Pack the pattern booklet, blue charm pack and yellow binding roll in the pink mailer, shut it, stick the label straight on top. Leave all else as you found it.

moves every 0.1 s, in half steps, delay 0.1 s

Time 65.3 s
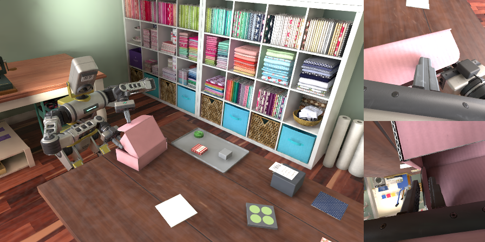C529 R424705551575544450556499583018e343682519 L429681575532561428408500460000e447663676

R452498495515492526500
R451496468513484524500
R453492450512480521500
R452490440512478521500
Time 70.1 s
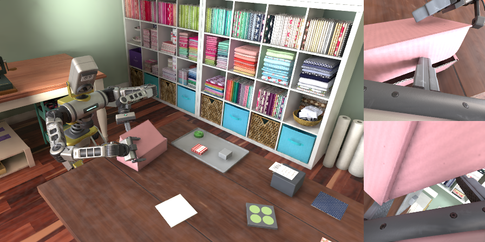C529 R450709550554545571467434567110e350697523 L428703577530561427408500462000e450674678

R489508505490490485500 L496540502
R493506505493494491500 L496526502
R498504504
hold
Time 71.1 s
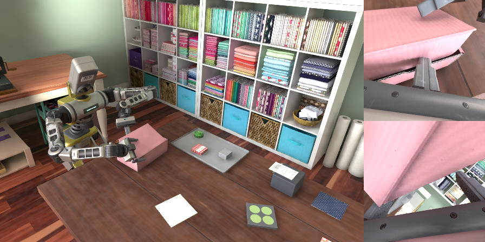C529 R448710551554546570458442570110e348697522 L427709578530561427408500461000e450678678

R497502494496504496500 L484490516
R494504495491498489500 L490486521
R490508499486492484500 L497484526
R488516501482488482500 L509482531
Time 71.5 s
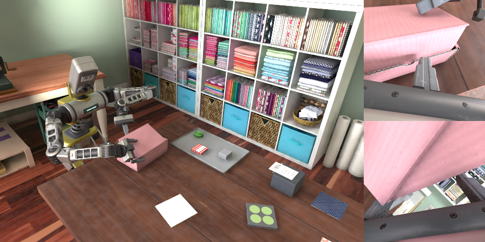C529 R447710550558545568456446572110e345698521 L424707581530561427408500461000e450677679

R488518503480484480500 L518480536
R490520503480484478500 L522476539
R490518501480486478500 L524474539
R490518499480486480500 L526474539e489488559
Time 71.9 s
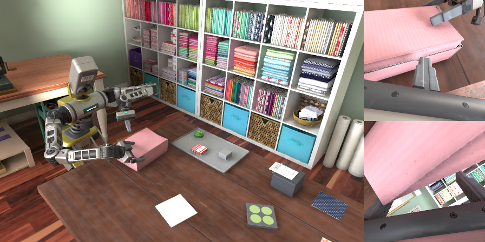C529 R445713550558545568442463573110e343701520 L427703589530561427408500461000e450675689

R490516499482486482500 L524478537
R494512499489490489500 L515486524
R498508498494496495500
hold
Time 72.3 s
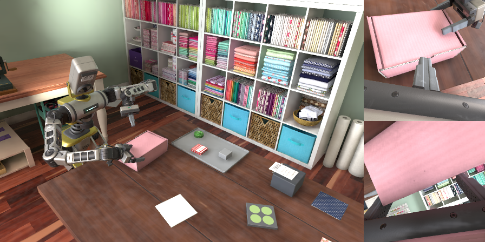C529 R443715550558545569432479571110e341703520 L431698596530561427408499462000e447674700

hold
hold
R501488492498500502460
R500464482498500502460
R485444468496500500460
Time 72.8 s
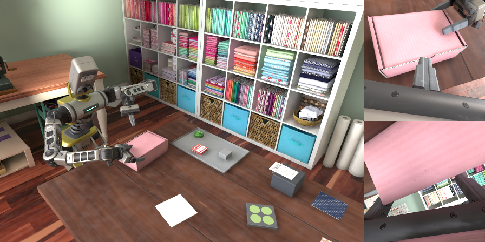C529 R443714549557545569432479570092e341702520 L431698596530561427408500462000e447674700

R465440452496502498472
R455452438488506497500
R453468434480510496500
R455480435472514495500
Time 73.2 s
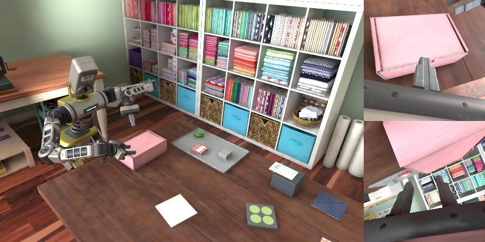C529 R437703540559547565433483573042e336696517 L431698596530561427408500462000e447674700

R457488433468516494500
R459490433467516492500
R459490433467516492500
R457488433466516494500
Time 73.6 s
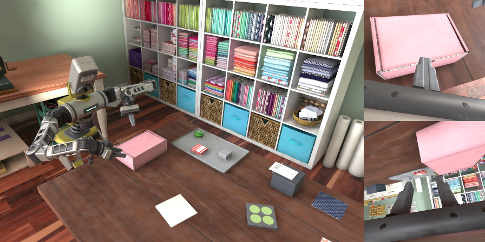C529 R428700525568557546442503581042e324692514 L431698596530561427408500462000e447674700

R457488433466518494500
R457490433465518492500
R455488433465516492500
R455488433466516494500
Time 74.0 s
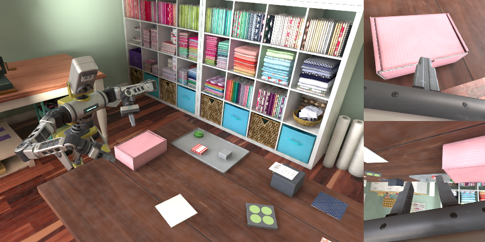C529 R419697511576561522454528584042e311689514 L431698596530561427408500462000e447674700

R458486431466518494500
R458486431467518492500
R455486433467518492500
R453486432466518494500
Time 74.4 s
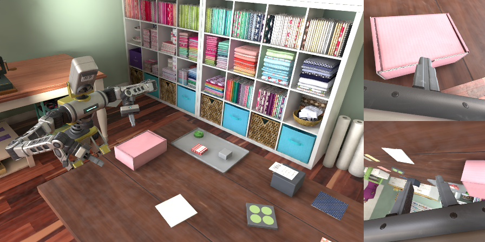C529 R410694496580559496466551579042e300687515 L431698596530561427408500462000e447674700

R455484433466516494500
R455484433466516494500
R457484437469516492500
R472490463480510496500
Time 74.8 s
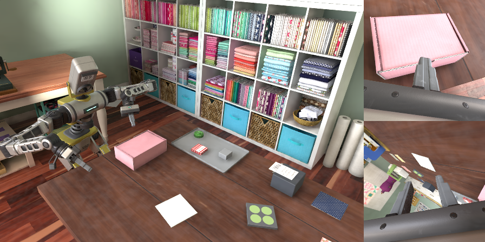C529 R400691481581551472478571567042e291686518 L431698596530561427408500462000e447674700

hold
hold
hold
R500500500
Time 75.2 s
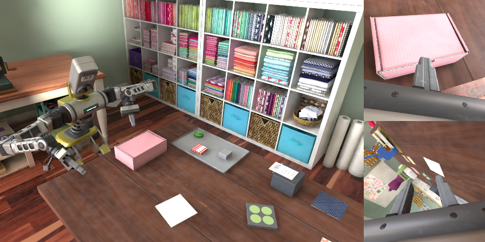C529 R396689476581547464483577562042e287686519 L431698596530561427408500461000e447674700

B497500506
B490500517
B483500531
R502498502 L500498504 B476499543
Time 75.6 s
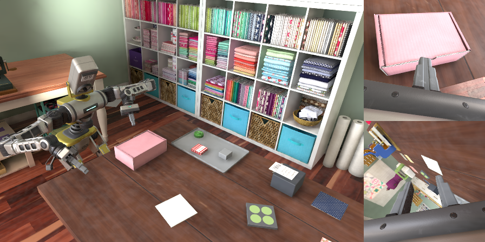C529 R400690480582547467481577561042e289686519 L431698600532562428409500459000e445674703

B470498553
B466498561
R500498502 B462498568
L500500502500498500500 B459497574
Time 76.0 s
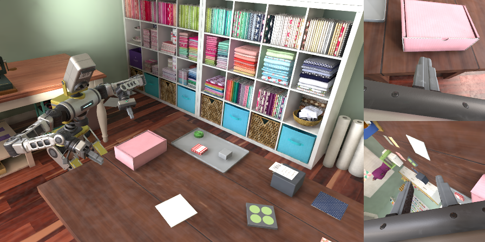C529 R414689499586547481471577557042e297686519 L424698623544561434417500444000e424674725

B457497577
B457497577
B458497576
B460497573
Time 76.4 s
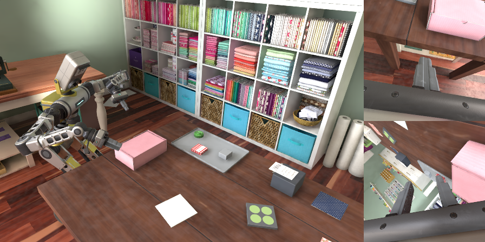C529 R428689529588547501458577549042e310686522 L410698652558561447433499426000e386674751

B463497567
B468498559
B473499549
R500502498 L502502498 B479499539
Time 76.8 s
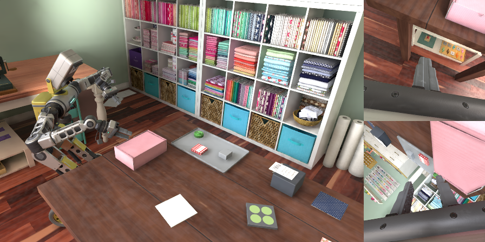C529 R434689556586547518450577540042e320686526 L392698673567561459448500415000e349674766

B485500527
B492500514
R500500498 L502500498 B500500506
B509500509
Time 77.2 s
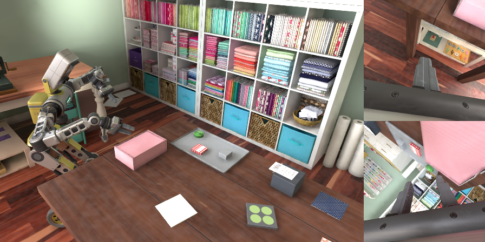C529 R435689566585547524447577537042e324686529 L385698680570561464454500411000e332674770

R500502498 L502500498500502500500 B518500518
R502502502 L502502502 B526501529
R504502502 L502502502500500500500 B535501539
B543502548
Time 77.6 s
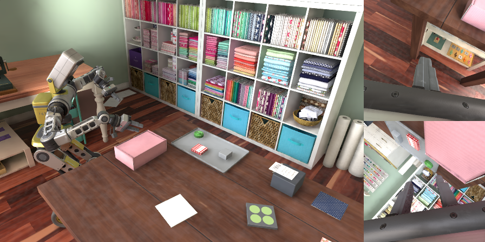C529 R449689576583547529445577533042e337686532 L392698687572561468459500409000e333674773

L502502502 B550503556
R502500502 B556503562
B561504568
L500500500 B565504572
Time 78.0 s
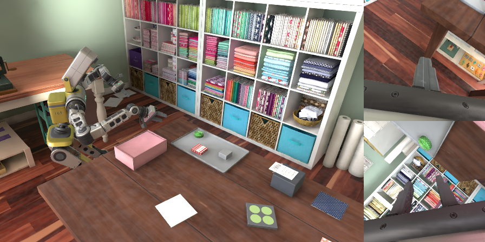C529 R482689611577547543440577523042e376686547 L407698710577561481476500403000e333674784

R500500502 B568505576
B570505578
R500500502 B571505578
B570505577
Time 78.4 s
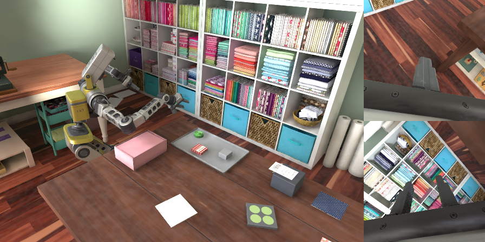C529 R515689664565547559436577509042e426686577 L419698744579561499498500400000e331674798

B567505575
B564505572
B560504567
B555503561
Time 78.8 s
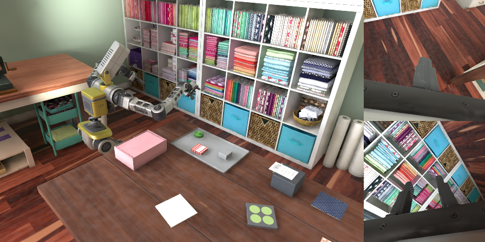C529 R535689722550547572436577495042e469686618 L424698778577561516521500402000e326674812

B548502553
R498498498 B541502546
R498498496 B533501537
B525501528
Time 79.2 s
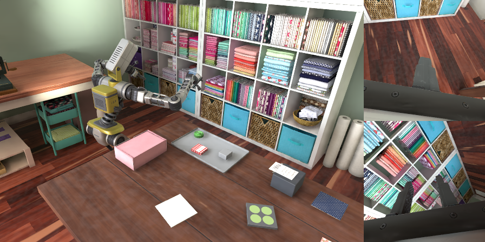C529 R541689764539547579437577485042e493686653 L423698803574561528535500406000e320674822

B516500517
R500500496 L502500498 B507500507
B503500499
B505500494
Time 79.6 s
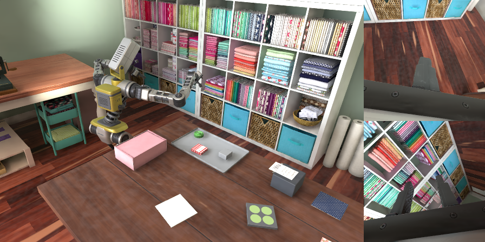C529 R542689776535547581438577482042e500686666 L422698810573561531539500408000e318674825

R500500500 B511500489
B517499484
B521499479
B526499474
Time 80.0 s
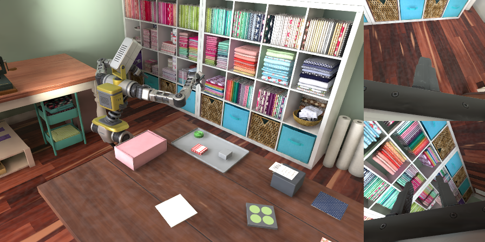C529 R547689773538547579438577485042e501686666 L429698812574561528536500407000e324674830

B530500469
R502500500 L502500500 B535499465
B539499461
R502502498 B543498457
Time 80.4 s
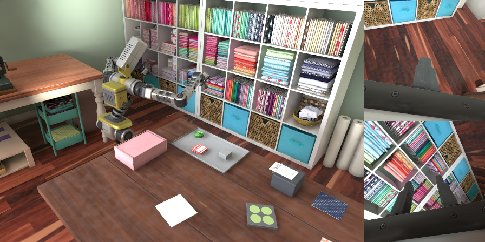C529 R560689768546547575436577491042e503686665 L446698817576561521527500404000e342674845

B546498453
B550498449
B554497445
R500500500 B557497442
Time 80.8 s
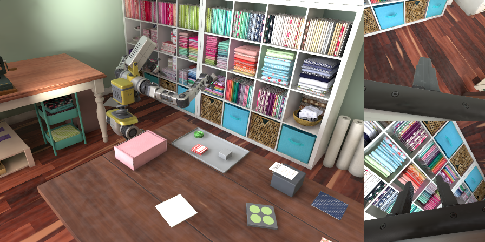C529 R578689757556547568436577500042e507686664 L472698823578561510512500401000e372674864

R500500498500502500500 B560496439
B563496436
B566496433
R502502500 L502500498 B568496430
